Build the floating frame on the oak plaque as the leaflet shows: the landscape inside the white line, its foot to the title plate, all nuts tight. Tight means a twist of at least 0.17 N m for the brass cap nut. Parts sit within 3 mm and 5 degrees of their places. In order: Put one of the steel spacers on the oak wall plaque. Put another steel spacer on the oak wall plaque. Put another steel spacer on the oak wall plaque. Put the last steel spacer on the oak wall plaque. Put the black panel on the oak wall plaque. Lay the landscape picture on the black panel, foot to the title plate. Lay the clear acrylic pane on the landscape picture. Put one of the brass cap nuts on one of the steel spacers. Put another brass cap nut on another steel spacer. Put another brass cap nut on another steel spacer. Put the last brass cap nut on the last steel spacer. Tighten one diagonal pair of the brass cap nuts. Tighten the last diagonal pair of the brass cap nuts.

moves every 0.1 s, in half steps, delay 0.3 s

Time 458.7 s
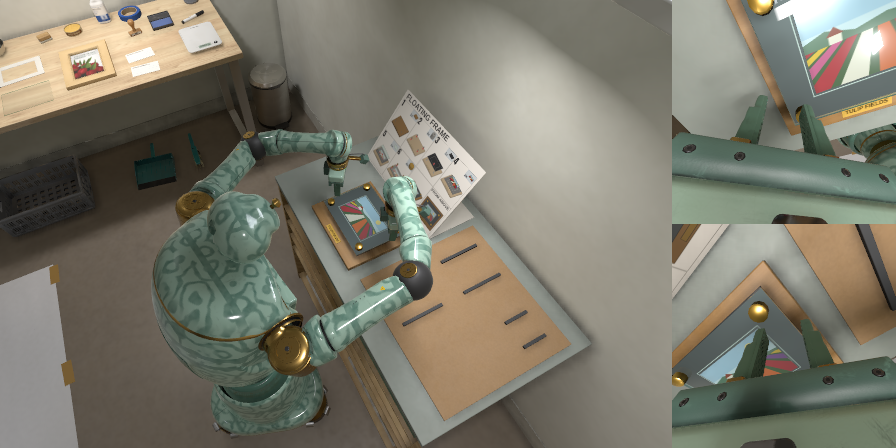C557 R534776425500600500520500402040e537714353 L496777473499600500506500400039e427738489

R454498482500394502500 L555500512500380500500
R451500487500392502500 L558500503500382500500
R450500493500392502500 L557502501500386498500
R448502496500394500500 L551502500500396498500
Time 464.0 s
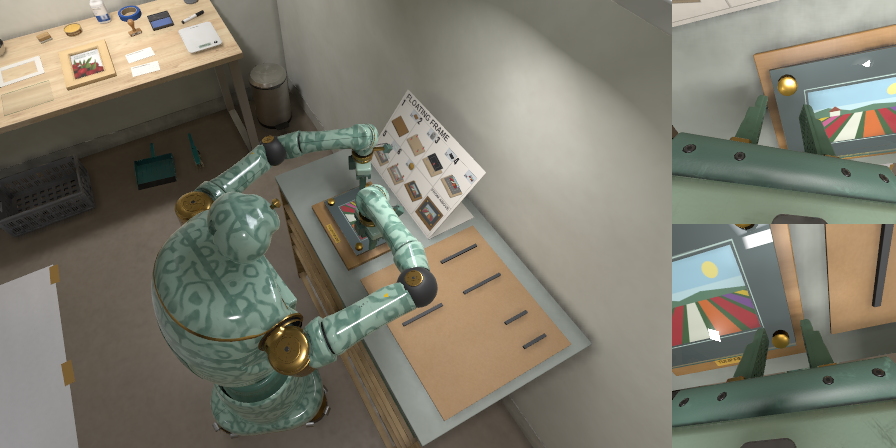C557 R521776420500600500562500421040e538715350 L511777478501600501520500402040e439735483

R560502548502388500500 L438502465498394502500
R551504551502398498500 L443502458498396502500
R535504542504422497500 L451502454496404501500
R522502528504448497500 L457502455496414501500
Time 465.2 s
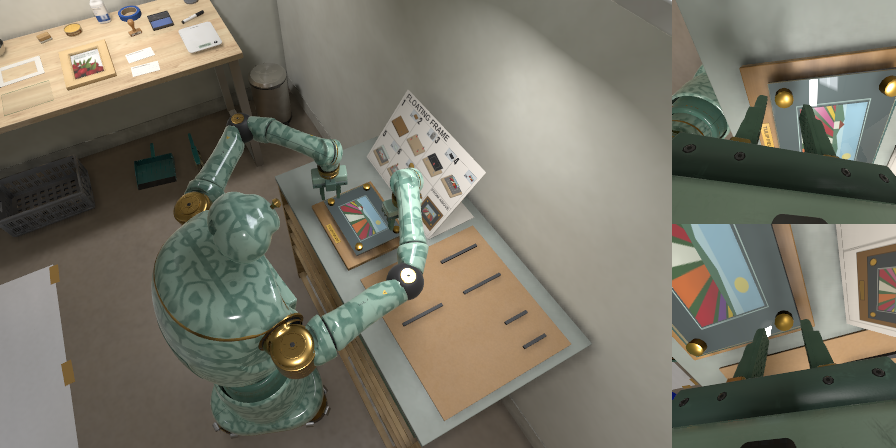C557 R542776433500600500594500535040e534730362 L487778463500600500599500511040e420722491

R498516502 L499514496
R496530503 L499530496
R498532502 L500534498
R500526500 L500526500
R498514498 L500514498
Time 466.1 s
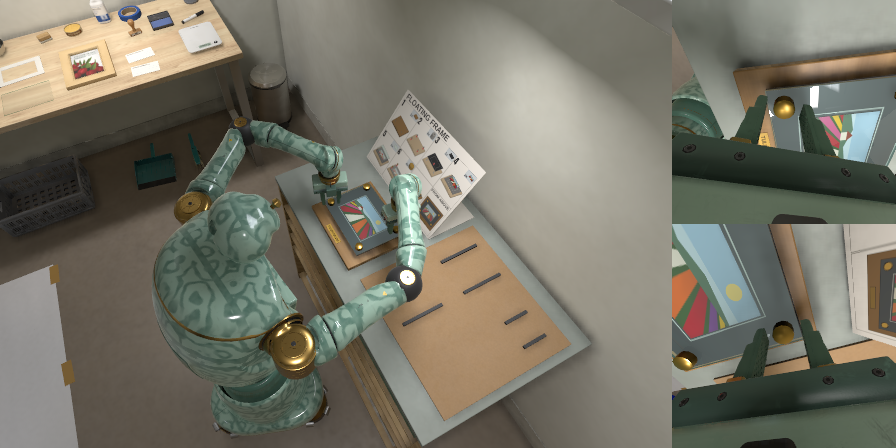C557 R542783434500600500594500535040e534734362 L487785463500600500599500511040e420726492

R500498500500508500500 L498500500500508500500
R500498500500550500500 L498500500502550500500
R500498500500596498500 L498500500502596500500
R500498500500620498500 L498500498502618500500
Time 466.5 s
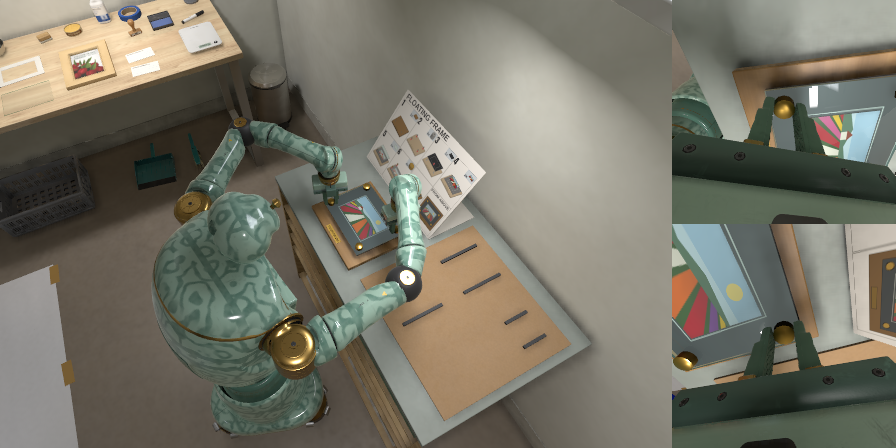C557 R542783434500600500594500535024e533734363 L487785463501600500599499511024e420727492

R500498498500616500500 L498500498502616500500
R500498498500574500500 L498500498502574500500
R500498500500530500500 L498500500500530500500
R500498500
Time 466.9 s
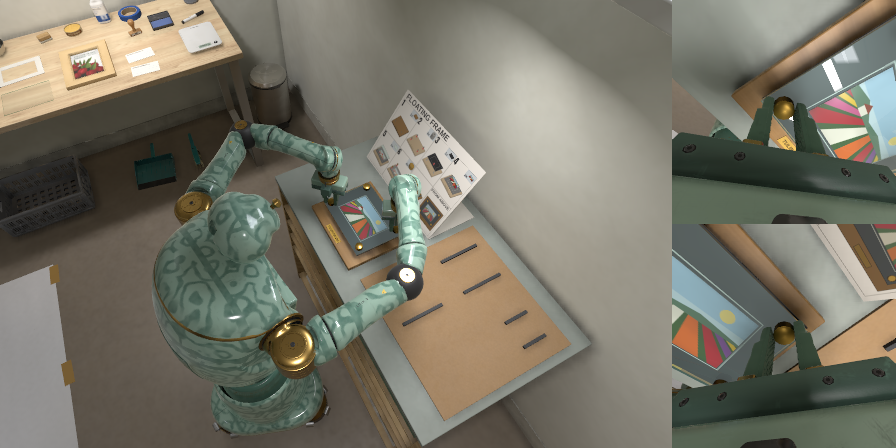C557 R542783434500600500598500480024e534731362 L487785463500600500590499456025e420731492

hold
R500498500500500500516 L498500500500500500516
hold
R498498500
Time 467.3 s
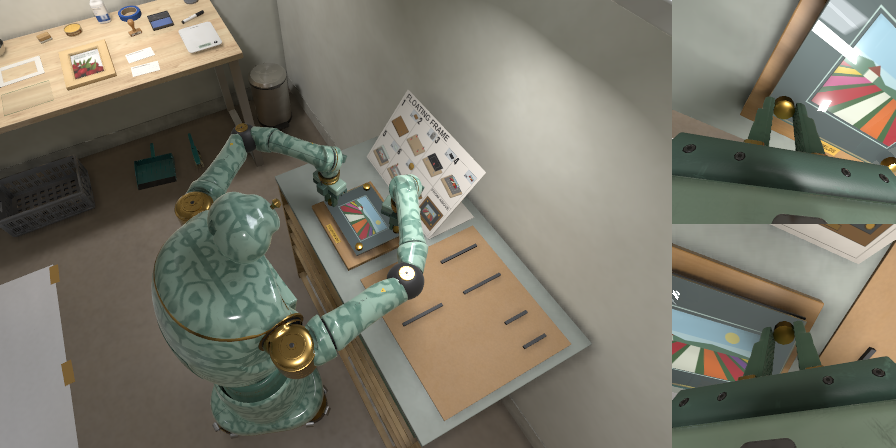C557 R542783434500600500586500449024e534729362 L487785463500600499570499429023e420733492

L500498498
R498494498 L500494498
R498478498 L500480498
R497458494500500500504 L498460502500500500505
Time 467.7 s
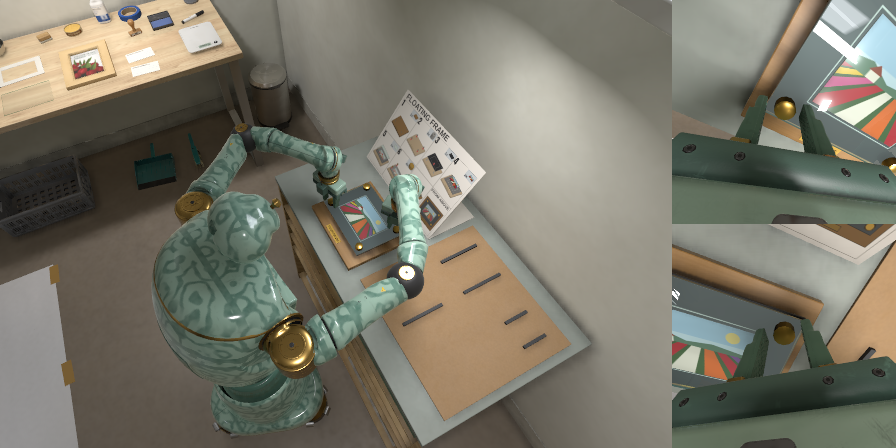C557 R542783434500600500586500449040e534729362 L487785463500600499570499429039e420734492

R487438476 L490438514
R477432452500500500509 L482428532500500500512
R463446424 L468436559
R453466403498500500507 L458452579502500500509
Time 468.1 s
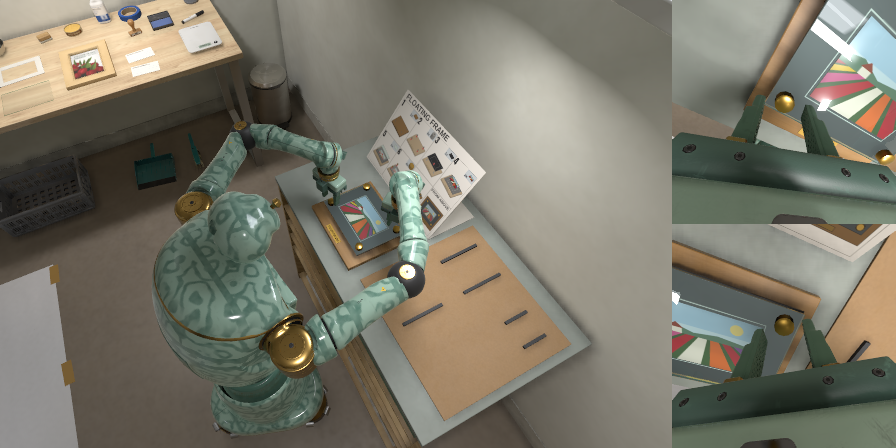C557 R541775432500600500586500449044e535724360 L486777464500600499570499429044e419729492

R447478394e529478407 L455464586
R447480394496500503507e522482410 L458468579500500502504
R450480396 L467476559
R453480405498500502503 L479484539
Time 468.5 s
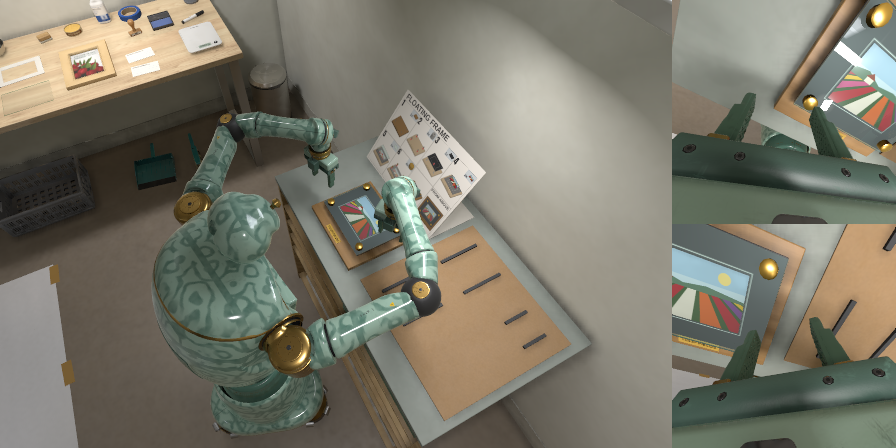C557 R532767414501600501586500449060e541717342 L479766479501600500570499429065e408724495

R463484426 L490492520
R474490450
R487496474
hold
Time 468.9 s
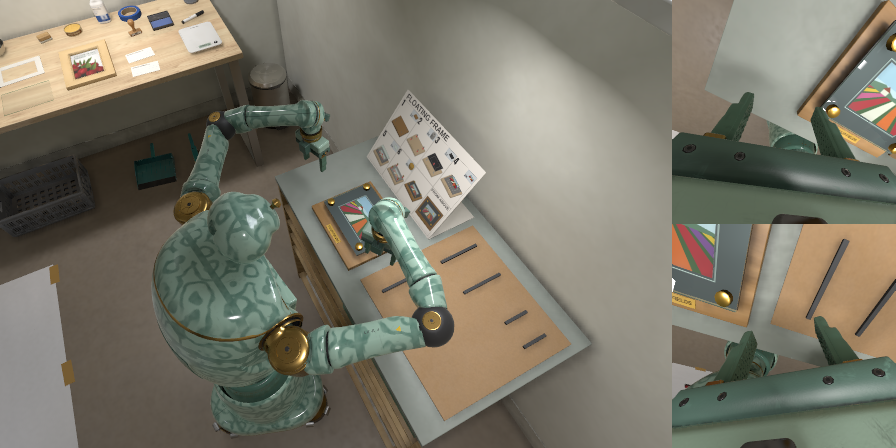C557 R523763395501600501586500449070e543713326 L474763489500600499570499429069e403723495

R498500498498500500500
hold
hold
R500498498
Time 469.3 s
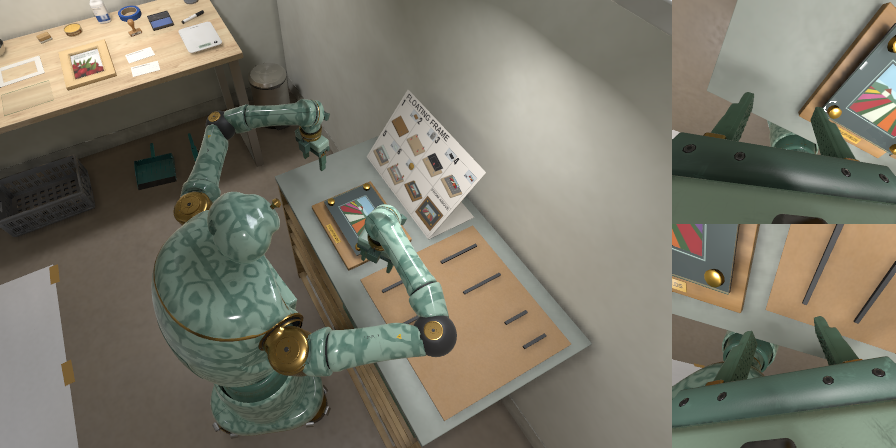C557 R521763392500600500586500449070e543712323 L474763489500600500570500429069e403723495

hold
hold
hold
hold
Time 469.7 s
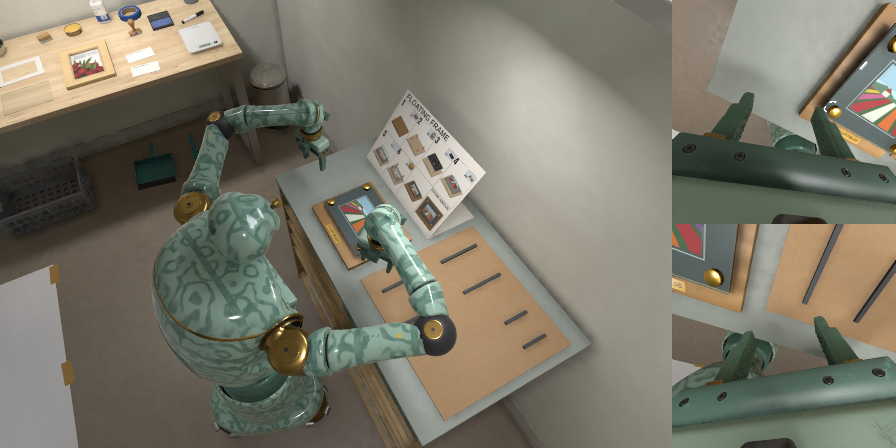C557 R521763392500600500586500449070e543712323 L474763489500600500570500429069e403723495

hold
hold
hold
hold
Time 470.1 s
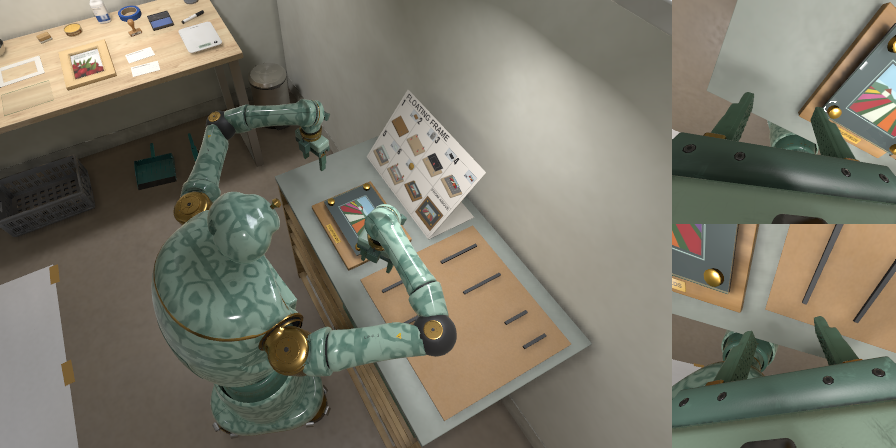C557 R521763392500600500586500449070e543712323 L474763489500600500570500429069e403723495

done
